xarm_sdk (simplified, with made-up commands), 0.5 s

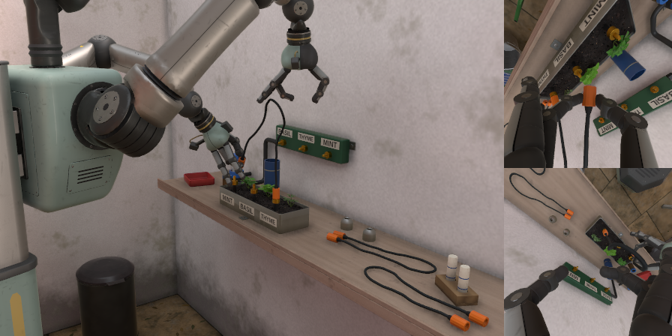R 596 -266 1195, 17 5 -98, -52 85 -5, 45, tips 0 -38 136, 23 103 129, 0 24 131, -23 98 133. L 600 -54 999, 59 -29 -75, 78 43 45, 12, tips 0 18 144, 23 -83 144, 0 -12 146, -23 -77 145. Base. Camera -482 -989 1349, 75 61 -25, 64 -77 1
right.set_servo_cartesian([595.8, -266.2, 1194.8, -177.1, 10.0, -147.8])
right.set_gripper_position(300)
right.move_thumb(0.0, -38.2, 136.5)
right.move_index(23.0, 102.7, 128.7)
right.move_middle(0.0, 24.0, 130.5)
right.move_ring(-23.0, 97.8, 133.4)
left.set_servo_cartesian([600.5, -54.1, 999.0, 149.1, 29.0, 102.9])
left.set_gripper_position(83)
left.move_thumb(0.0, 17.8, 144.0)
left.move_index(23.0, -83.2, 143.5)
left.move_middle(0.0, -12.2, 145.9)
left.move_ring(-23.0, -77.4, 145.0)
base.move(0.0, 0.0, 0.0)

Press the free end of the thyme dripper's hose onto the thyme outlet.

right.set_servo_cartesian([608.0, -363.5, 1081.9, -179.9, 9.1, -155.1])
right.set_gripper_position(165)
right.move_thumb(0.0, -23.6, 129.1)
right.move_index(23.0, 102.8, 129.4)
right.move_middle(0.0, 18.0, 130.4)
right.move_ring(-23.0, 102.4, 128.8)
left.set_servo_cartesian([632.4, -60.3, 1033.7, 139.0, 11.2, 74.5])
left.set_gripper_position(4)
left.move_thumb(0.0, -9.5, 130.4)
left.move_index(23.0, -88.1, 139.9)
left.move_middle(0.0, 26.8, 119.9)
